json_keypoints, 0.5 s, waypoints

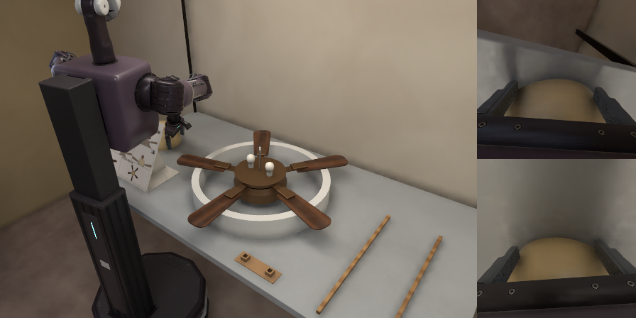R 519 158 31, 21 22 -95, -97 -3 -22, 110. L 515 354 29, 22 -21 -95, 97 2 22, 110. Base. Camera -765 -961 944, 73 43 -53, 48 -87 -4
{"right": {"points": [493.5, 131.5, 145.2, 582.0, 159.6, 45.2, 455.3, 156.2, 16.5]}, "left": {"points": [488.5, 379.1, 143.5, 578.4, 355.4, 43.6, 451.7, 352.3, 14.8]}, "base": [0.0, 0.0, 0.000]}

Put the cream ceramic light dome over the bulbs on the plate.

{"right": {"points": [492.1, 145.1, 145.0, 581.0, 173.8, 45.5, 454.4, 170.9, 16.4]}, "left": {"points": [488.3, 366.2, 143.7, 578.1, 341.4, 43.9, 451.3, 338.7, 15.2]}, "base": [0.0, -0.1, 0.000]}
